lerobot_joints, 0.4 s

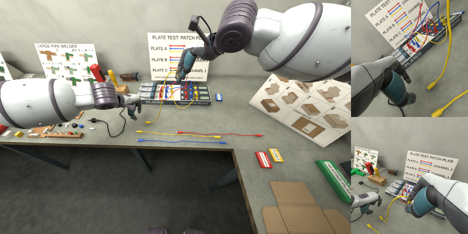R joints 117 47 -79 122 69 -64 80, 664 5 1075, -11 44 -89, 99 14 -5, 0, tips 21 46 153, 25 71 155, 9 55 79. L joints 113 66 -102 125 43 -58 64, 651 241 843, 0 3 -100, -99 17 1, 20, tips 21 -28 153, 23 -82 155, 9 -55 92. Torso joints 407. Base. Camera 222 3 1352, 63 3 -78, 4 -100 0
{"right_j1.pos": 117.2, "right_j2.pos": 47.4, "right_j3.pos": -79.0, "right_j4.pos": 122.2, "right_j5.pos": 68.9, "right_j6.pos": -64.0, "right_j7.pos": 80.3, "right_grip.pos": 0, "right_thumb_x.pos": 21.4, "right_thumb_y.pos": 45.9, "right_thumb_z.pos": 153.0, "right_index_x.pos": 25.2, "right_index_y.pos": 71.5, "right_index_z.pos": 154.9, "right_middle_x.pos": 8.9, "right_middle_y.pos": 55.0, "right_middle_z.pos": 78.7, "left_j1.pos": 112.6, "left_j2.pos": 65.9, "left_j3.pos": -101.5, "left_j4.pos": 125.2, "left_j5.pos": 42.7, "left_j6.pos": -58.4, "left_j7.pos": 64.5, "left_grip.pos": 17, "left_thumb_x.pos": 21.5, "left_thumb_y.pos": -27.9, "left_thumb_z.pos": 153.1, "left_index_x.pos": 23.2, "left_index_y.pos": -81.6, "left_index_z.pos": 154.5, "left_middle_x.pos": 8.9, "left_middle_y.pos": -54.6, "left_middle_z.pos": 92.3, "t1.pos": 407.0, "forward.pos": 0.0, "left.pos": 0.0, "turn_left.pos": 0.0}

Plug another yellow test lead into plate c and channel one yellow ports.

{"right_j1.pos": 119.2, "right_j2.pos": 45.0, "right_j3.pos": -78.8, "right_j4.pos": 120.8, "right_j5.pos": 70.0, "right_j6.pos": -65.4, "right_j7.pos": 81.3, "right_grip.pos": 0, "right_thumb_x.pos": 23.3, "right_thumb_y.pos": 60.9, "right_thumb_z.pos": 147.8, "right_index_x.pos": 27.2, "right_index_y.pos": 55.5, "right_index_z.pos": 149.0, "right_middle_x.pos": 8.9, "right_middle_y.pos": 55.1, "right_middle_z.pos": 78.6, "left_j1.pos": 113.3, "left_j2.pos": 66.2, "left_j3.pos": -101.6, "left_j4.pos": 124.3, "left_j5.pos": 45.6, "left_j6.pos": -56.8, "left_j7.pos": 60.9, "left_grip.pos": 9, "left_thumb_x.pos": 21.7, "left_thumb_y.pos": -34.9, "left_thumb_z.pos": 152.1, "left_index_x.pos": 24.0, "left_index_y.pos": -76.4, "left_index_z.pos": 153.5, "left_middle_x.pos": 8.2, "left_middle_y.pos": -53.6, "left_middle_z.pos": 92.3, "t1.pos": 407.0, "forward.pos": 0.0, "left.pos": 0.0, "turn_left.pos": 0.0}
